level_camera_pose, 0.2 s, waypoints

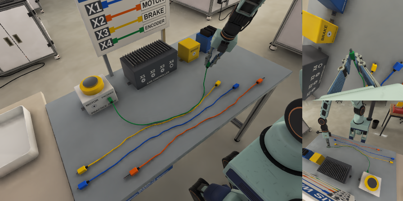R 259 566 723, -20 95 25, 93 26 -26, 17. Base. Camera 651, -7 76 65, 100 9 0
R565641431480595525593526474017 B500500500

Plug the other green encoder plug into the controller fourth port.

R558641429458589519589544491000
